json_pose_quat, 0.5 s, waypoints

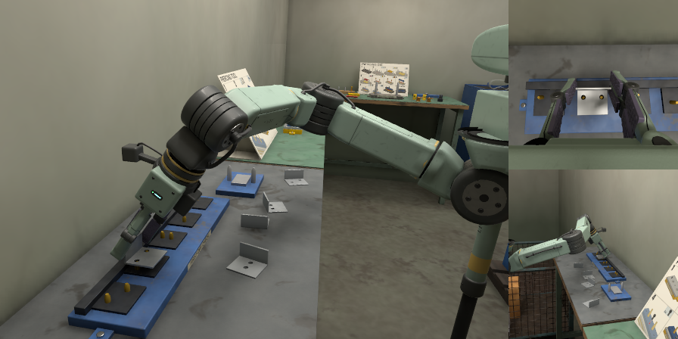R 855 142 62, 55 -11 -83, -19 -98 1, 55. Camera 660 678 364, 1 -95 -32, -100 -2 3
{"arm": {"position": [0.855, 0.142, 0.062], "rotation": [0.031, 0.952, -0.088, 0.292], "gripper": 0.055}}

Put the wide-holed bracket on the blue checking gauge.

{"arm": {"position": [0.855, 0.143, 0.050], "gripper": 0.045}}
